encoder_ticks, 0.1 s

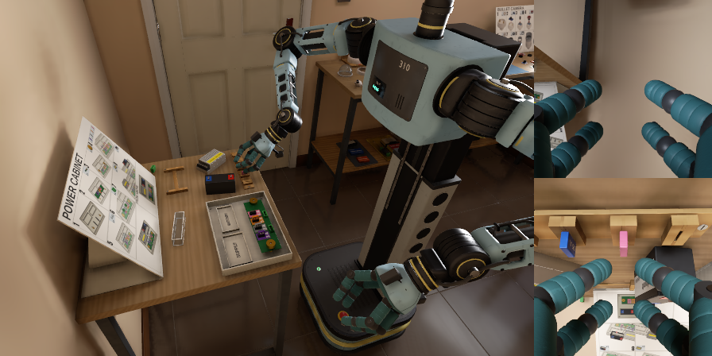R joints 69 58 -116 122 -1 -62 15, 470 -210 55, 74 -1 -67, 1 100 0, 16, tips 19 -15 131, 19 17 131, -19 16 131, -19 -16 131. L joints 102 117 -128 127 57 -23 -76, 422 411 152, 76 -13 -64, 17 99 0, 30, tips 19 23 131, 19 -23 131, -19 -24 131, -19 23 131. Torso joints 767. Base. Camera 678 656 733, -25 -73 -64, -95 31 2
2832,2705,728,3433,2031,1341,2216,16,19,-15,131,19,17,131,-19,16,131,-19,-16,131,3208,3378,592,3496,2693,1792,1187,30,19,23,131,19,-23,131,-19,-24,131,-19,23,131,767,0,0,2048

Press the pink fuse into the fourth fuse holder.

2817,2692,729,3417,2019,1335,2230,16,19,-16,130,19,17,131,-19,16,131,-19,-16,131,3207,3378,592,3496,2694,1792,1186,30,19,23,131,19,-23,131,-19,-24,131,-19,23,131,767,0,0,2048
